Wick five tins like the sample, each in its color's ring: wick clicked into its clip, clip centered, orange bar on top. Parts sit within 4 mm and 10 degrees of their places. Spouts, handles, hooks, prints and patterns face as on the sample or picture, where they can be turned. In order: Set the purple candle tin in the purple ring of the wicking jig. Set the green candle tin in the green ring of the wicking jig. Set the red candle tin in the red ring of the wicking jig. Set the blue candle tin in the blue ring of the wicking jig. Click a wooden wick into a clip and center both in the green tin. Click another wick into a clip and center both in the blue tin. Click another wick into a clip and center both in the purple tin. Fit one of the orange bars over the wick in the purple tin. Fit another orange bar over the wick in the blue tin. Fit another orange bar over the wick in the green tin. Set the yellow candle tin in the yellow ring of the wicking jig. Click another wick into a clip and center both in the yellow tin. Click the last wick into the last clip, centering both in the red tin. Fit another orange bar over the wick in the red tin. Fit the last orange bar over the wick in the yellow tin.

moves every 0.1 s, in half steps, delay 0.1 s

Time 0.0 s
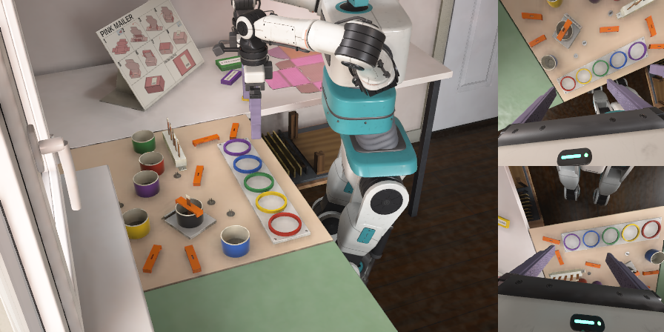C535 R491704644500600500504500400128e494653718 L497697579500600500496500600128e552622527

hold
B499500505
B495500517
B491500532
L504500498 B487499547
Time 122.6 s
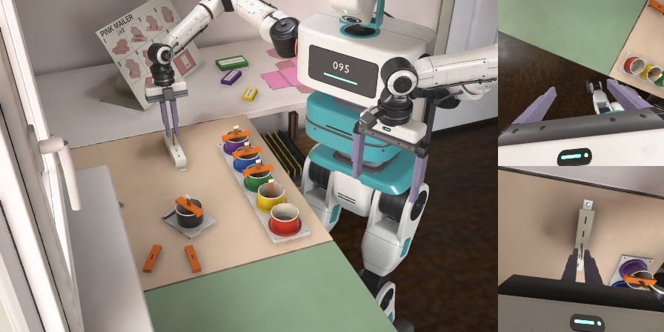C535 R430753655506598483594500534004e478657711 L568697508500600500423500564128e643622514

hold
hold
R500492500
R500482500
R500472500
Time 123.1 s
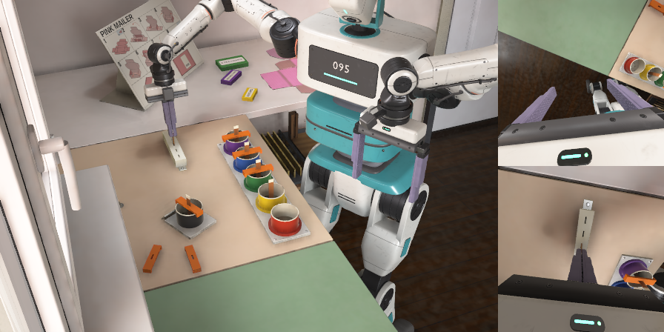C535 R430752655506598483594500534001e479657711 L568697508500600500423500564128e643622514

R498468496
R486470470500498500500
R473478443500496500500
R464490422500496500500
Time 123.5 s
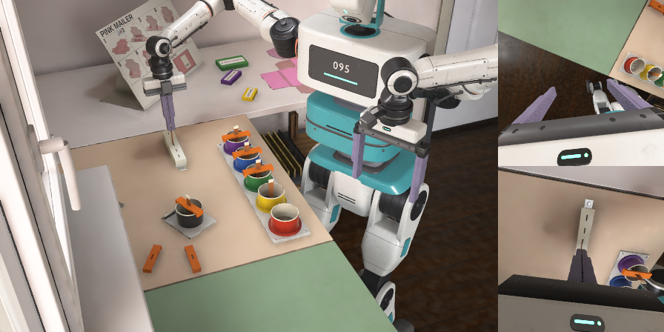C535 R428745652506598483594500535001e478657711 L568697508500600500423500564128e643622514

R459500413500496500500
R458504407500494500500
R458506407500494500500
R458506407500494500500
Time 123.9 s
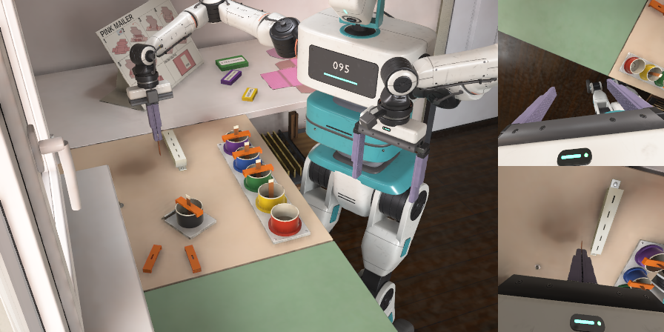C535 R420745634507598484592499538001e464664699 L568697508500600500423500564128e643622514

R457504409500494503500
R457504409500496503500e453530419
R458504407499496502500e459524413
R457504406499494502500e462522402
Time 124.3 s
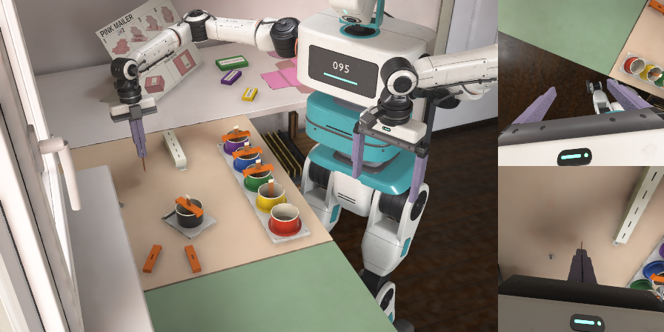C535 R411746614508598484591499542001e453673682 L568697508500600500423500564128e643622514

R457506409499494502500
R459508413500494503500
R463508419
R472512440500496503500
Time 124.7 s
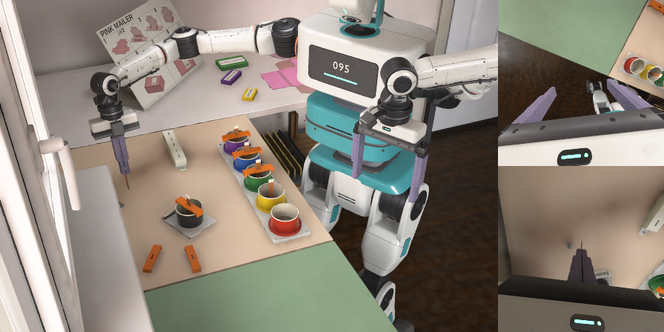C535 R401747593509598484589499546001e446677660 L568697508500600500423500564128e643621514

R481514463
R489512485
R495506496
R499504502
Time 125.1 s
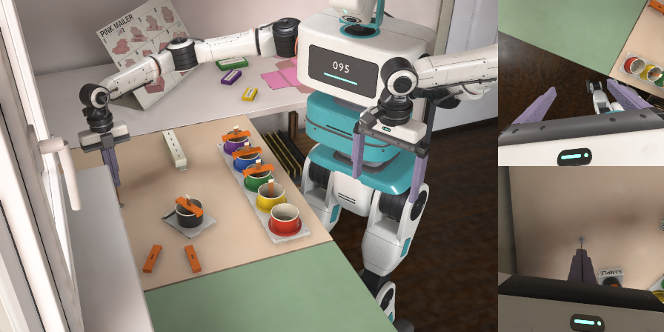C535 R397749584508598485588500548001e445679647 L568697508500600500423500564128e643621514

hold
hold
hold
R500504500
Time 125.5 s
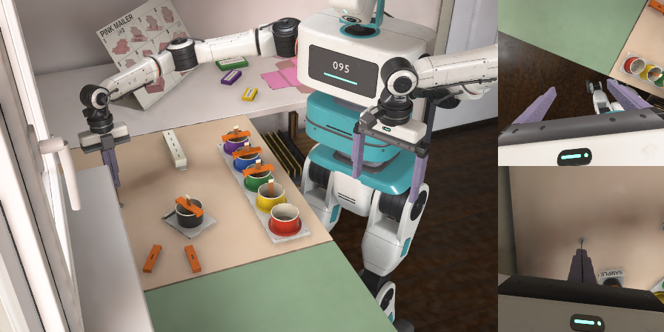C535 R397750584508599485588500548001e445679647 L568697508500600500423500564128e643621514

R500510500
R501514498
R501516498
R502518501
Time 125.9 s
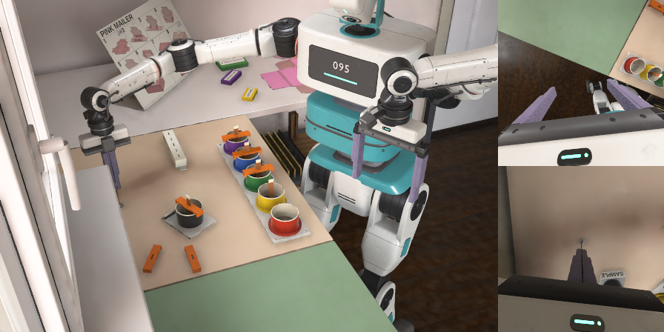C535 R397752584508598485588500548001e445680647 L568697508500600500423500564128e643621514

R502518501
R500520500
R500526500
R499528502
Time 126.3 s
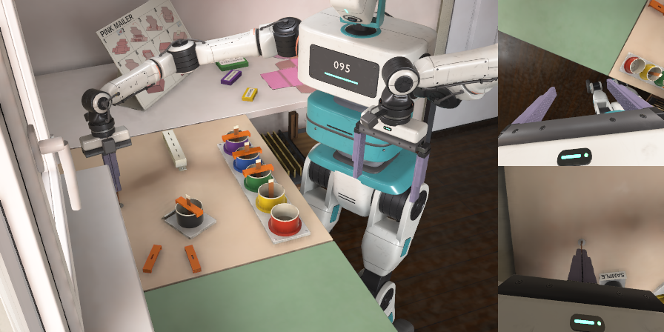C535 R397753584508598484588501547001e445680647 L569697508499600500423500564128e643621514

hold
hold
R502512501
R504494501501498498500
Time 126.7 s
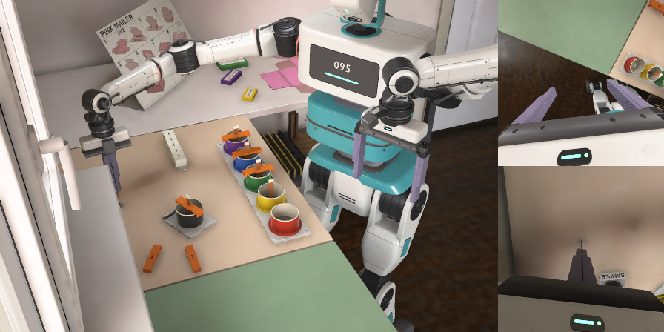C535 R397754584508598484588501548001e445681646 L569697508499600500423500564128e643621514

R517460501501486498500
R537428500500476500500
R562426500499470502500
R585442499500468500500
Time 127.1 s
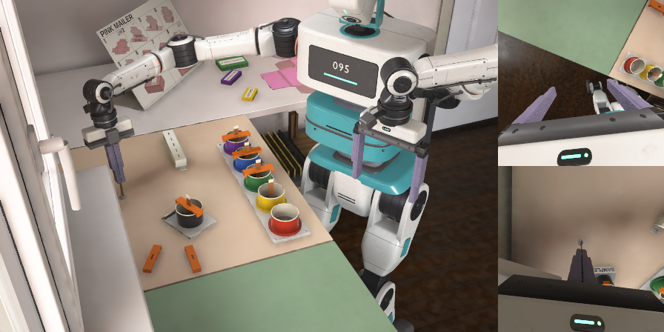C535 R403744584510598486581500558001e445678650 L568697508500600500423500564128e643622514

R598458496500466497500
R605470494500466497500
R607480494501466498500
R608486490501466498500
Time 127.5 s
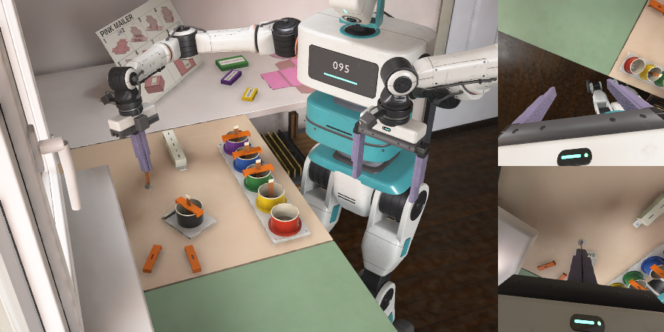C535 R424735583513599488564501577001e445675659 L568697508500600500423500564128e643621514

R608492487500466497500
R609496485500466497500e498494493
R609498482500468497500
R607498478500468497500
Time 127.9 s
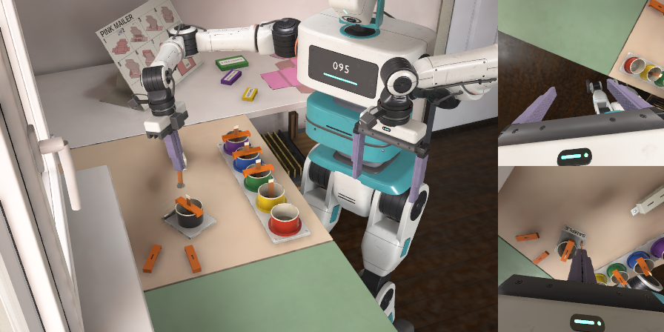C535 R448733580515599492543500590001e446674660 L568697508500600500423500564128e643622514

R607502475500466497500
R604504476501466498500
R606504474501466498500
R604502470500468497500
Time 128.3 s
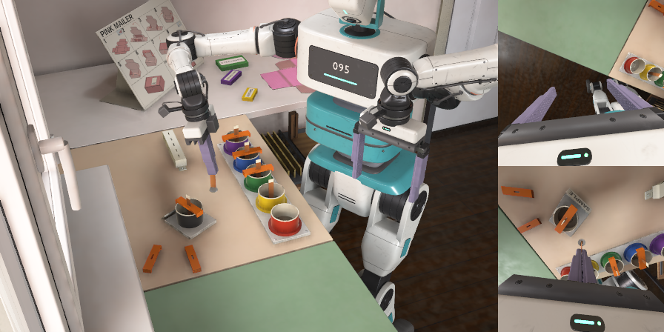C535 R471734575517599497518500598001e445675652 L568697508500600500423500564128e643622514

R601502467498468499500
R601502465500468500500
R600502462500466500500
R599504461500466497500
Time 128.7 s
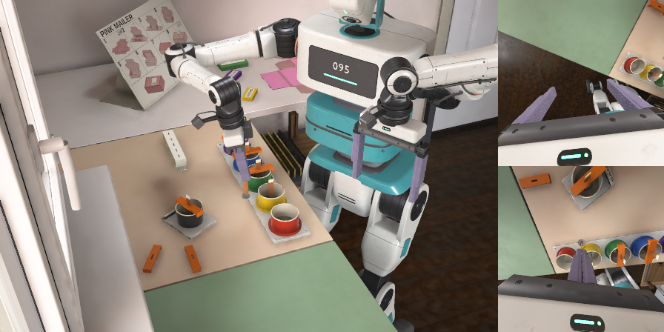C535 R494734568517599501494500600001e446678635 L568697508500600500423500564128e643622514

R595504462500468497500
R586506463498472499500
R564510471498478499500
R541514480500486500500
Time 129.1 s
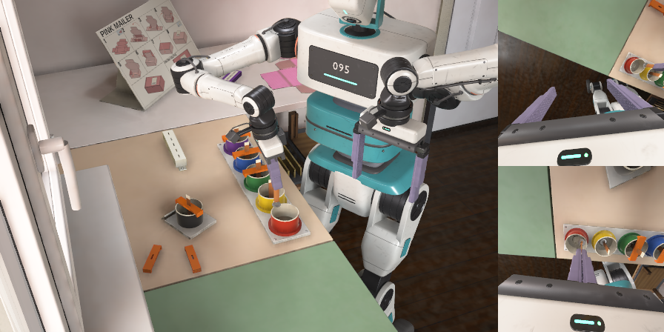C535 R513735560517598505471500596001e452680614 L568697508500600500423500564128e643622514

R519510490500492500500
R505506497498498499500
hold
hold
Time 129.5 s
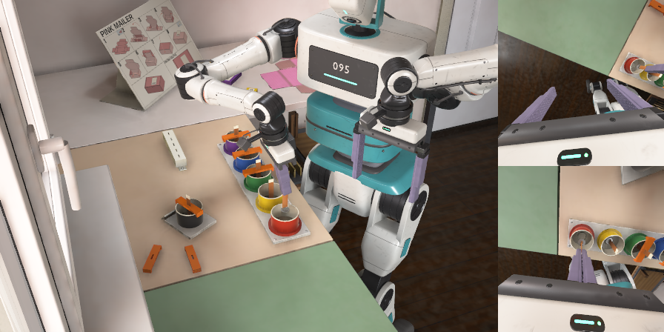C535 R517737558517598506466500594001e456681609 L568697508500600500423500564128e643622514

hold
R500514500
R499528502
R497542500
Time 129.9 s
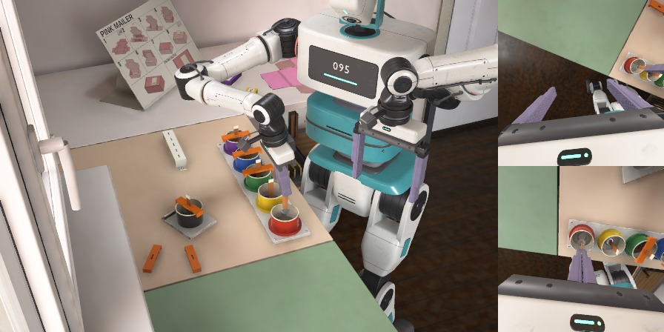C535 R517740558517598506466500594001e456682609 L568697508500600500423500564128e643622514

R500548500
R500542500
R500532500
R500518500
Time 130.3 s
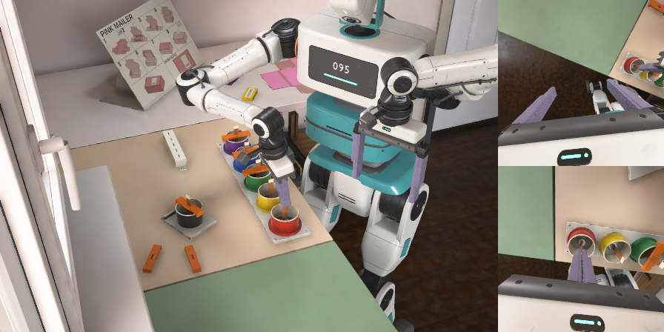C535 R517749558517598506466500594001e456686610 L568697508500600500423500564128e643622514

R500508500500500500515
hold
hold
hold
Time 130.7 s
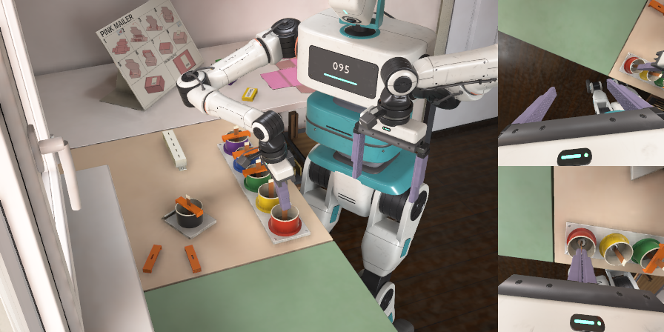C535 R517750558517598506466500594001e456687610 L568697508500600500423500564128e643622514

hold
hold
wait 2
R500490500
R500480500
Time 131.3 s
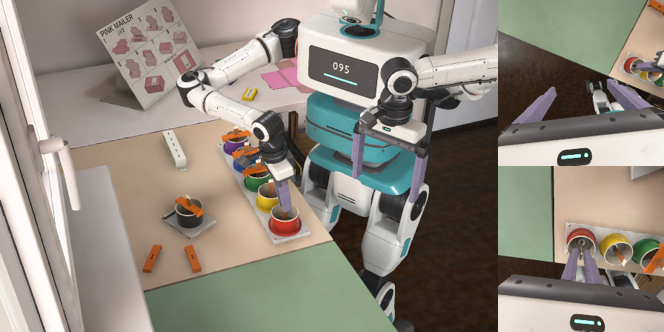C535 R517750558517598506466500594016e456687610 L568697508500600500423500564128e643622514

R500472500
R494468498500496500500
R470476485499476502500
R440492472498456506522
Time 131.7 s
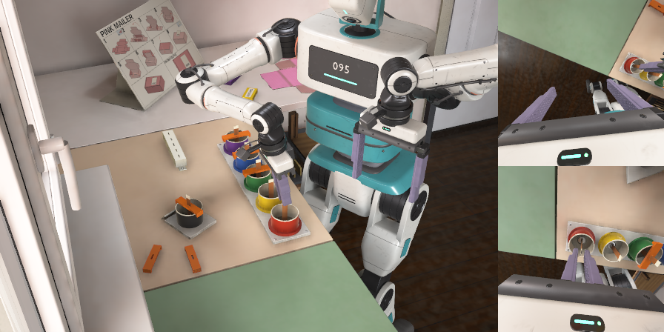C535 R516744557517598506463500593016e456685610 L568697508500600500423500564128e643622514

R419510463498444506500
R408524457495436506500
R405528454495432506500
R405528454492432506500
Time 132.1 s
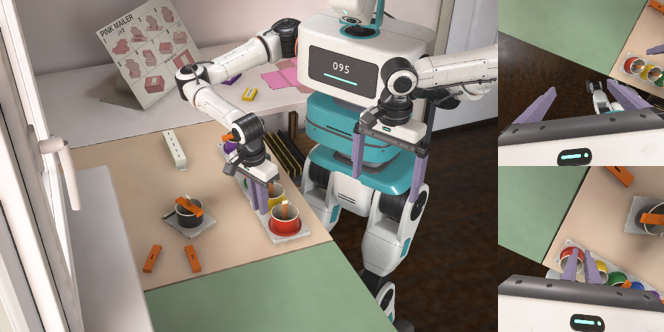C535 R495748548508599510423500563016e456682608 L568697508500600500423500564128e643622514

R407530452490432505500
R405530451492432504500
R405530451492432504500
R407530452490434502500
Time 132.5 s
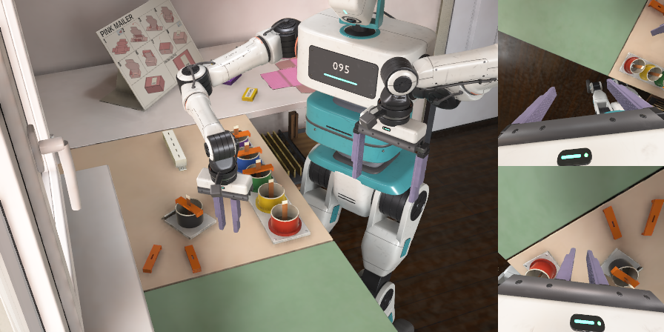C535 R477753539502600507403501524038e457681607 L568697508500600500423500564128e643622514

R412530452490436502500
R418530454492438501500
R439528467493452499500
R463524479494468500500
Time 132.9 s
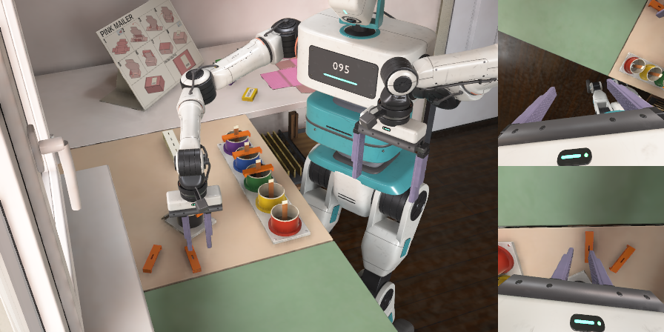C535 R459760529501600502402501478038e460682603 L568697508500600500423500564128e643622514

R483516489496484502500
hold
R501504498
hold
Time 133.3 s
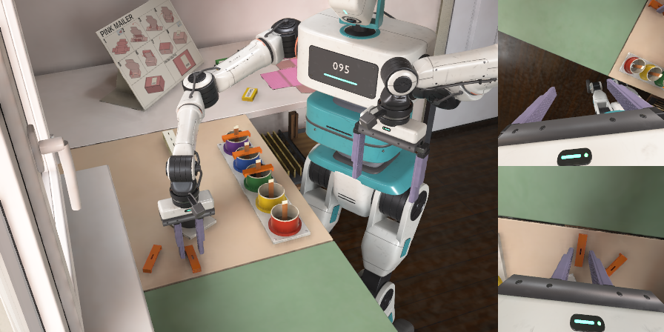C535 R455762527500600500405500468038e461684601 L568697508500600500423500564128e643622514

hold
hold
hold
R502510501
R500522503
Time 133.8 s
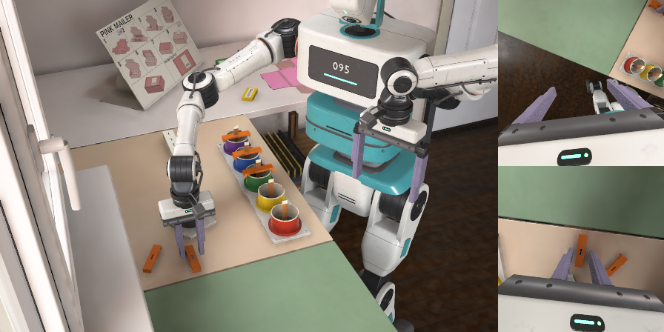C535 R455763527500600500405500468038e461684601 L568697508500600500423500564128e643622514

R499524502
R500520500
hold
R500504500
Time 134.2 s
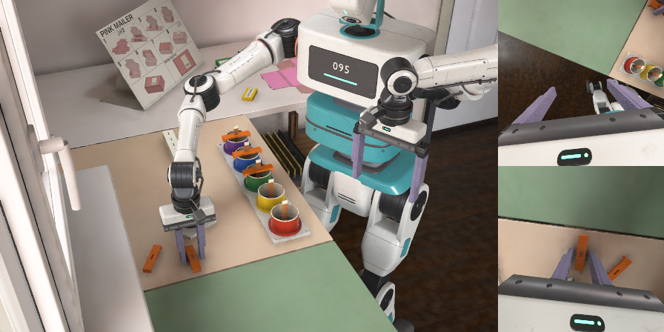C535 R456768528500600500405500468038e462686601 L568697508500600500423500564128e643622514

R500500500500500500474
hold
R500502500
hold
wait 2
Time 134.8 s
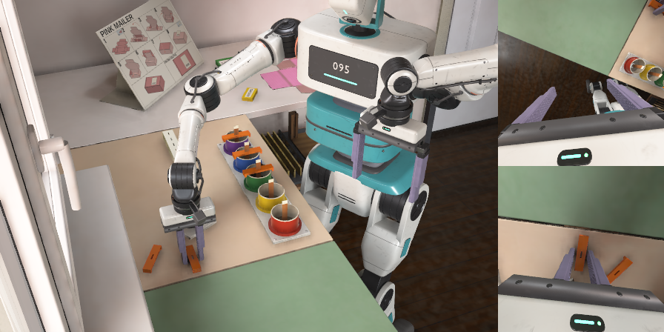C535 R455768527500600500405500468021e462686601 L568697508500600500423500564128e643622514

hold
hold
R509480505500512500500
R524460512500526500500
R549448523500542500500
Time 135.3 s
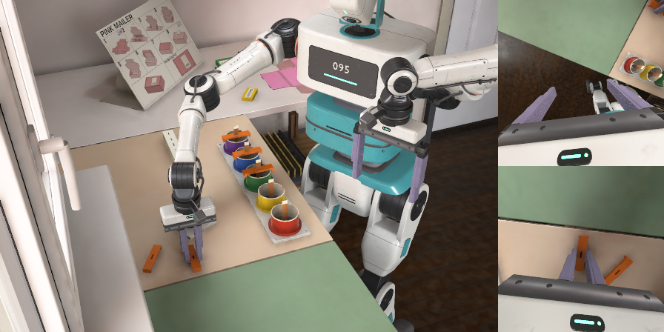C535 R456767528500600500404500471021e462686601 L568697508500600500423500564128e643622514

R568446534500554500500
R580448542501558498500
R584450543501560498500
R586454544501560498500e490482512
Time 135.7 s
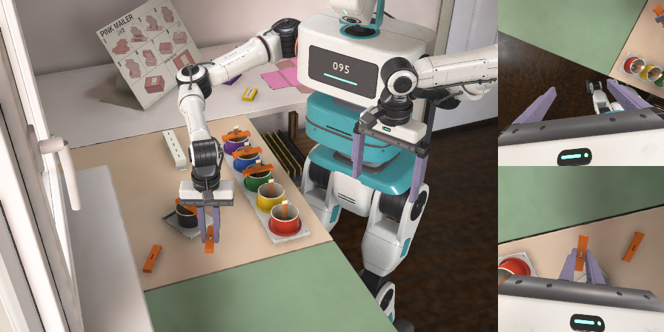C535 R470755535499600499400499508021e456682608 L568697508500600500423500564128e643622514

R587456545501560498500
R590458545501562498500
R590460545501562498500
R593464545503560497500
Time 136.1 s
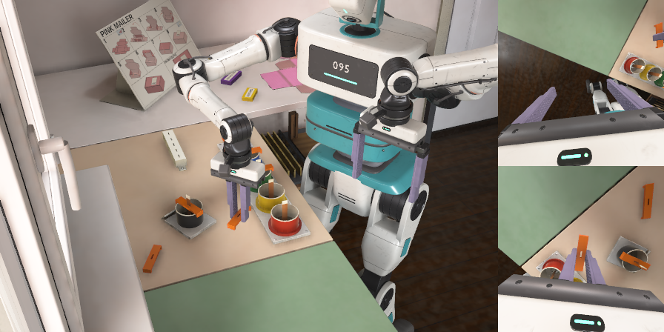C535 R489745544499600499414500551021e454679611 L568697508500600500423500564128e643622514

R593472545503560497500
R589488544501558498500
R581506540501554498500
R555522528501542498500
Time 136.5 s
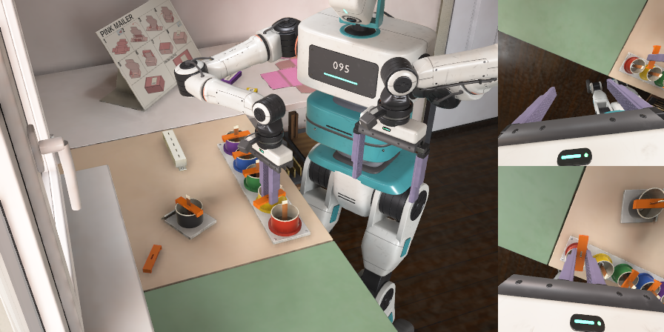C535 R508739554500600499445500583021e456679608 L568697508500600500423500564128e643622514

R528528513501530498500
R509522505501516498500
R502510501
R500504500
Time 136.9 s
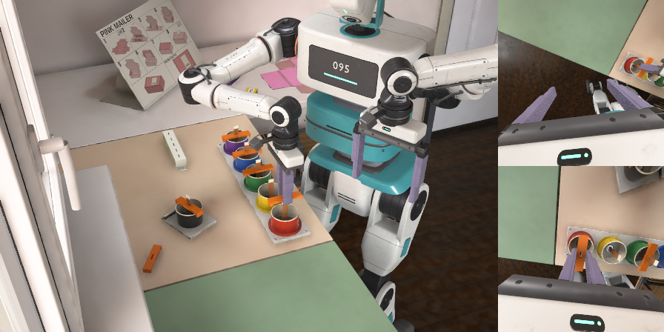C535 R516744558500600500466500594021e458683605 L568697508500600500423500564128e643622514

hold
hold
hold
R500502500
R500506500
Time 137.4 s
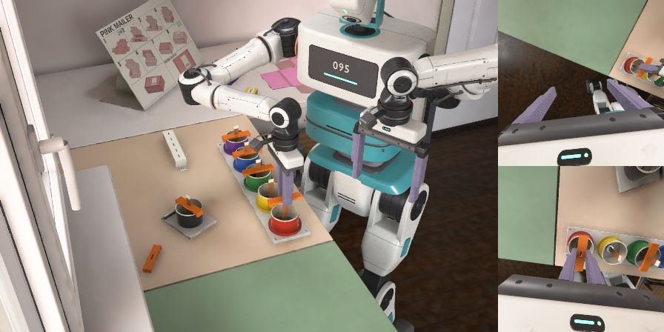C535 R516745558500600500466500594021e458683605 L568697508500600500423500564128e643622514

R500510500
R500512500
R500512500
R498510499
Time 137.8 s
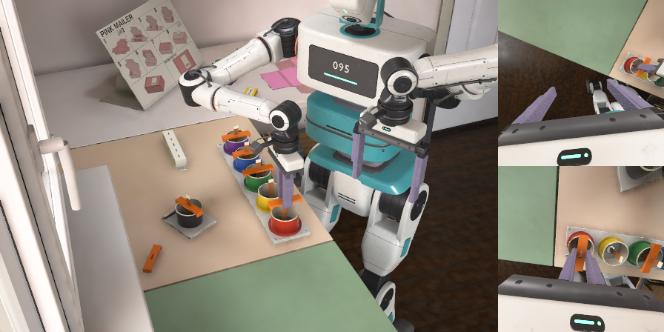C535 R516747558500600500466500594021e458684606 L568697508500600500423500564128e643622514

R498510499
R500512500
R500512500
R500512500
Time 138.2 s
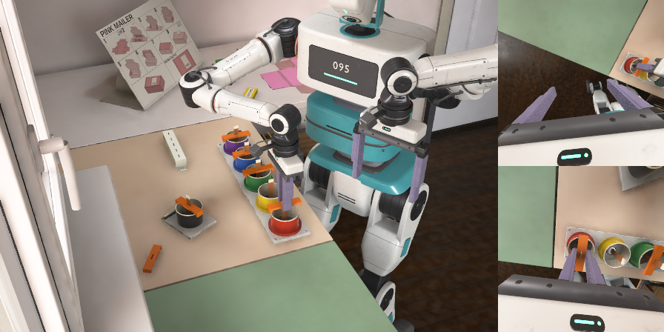C535 R516749558500600500466500594021e458685606 L568697508500600500423500564128e643622514

R500510500
R500510500
R500512500
R500512500
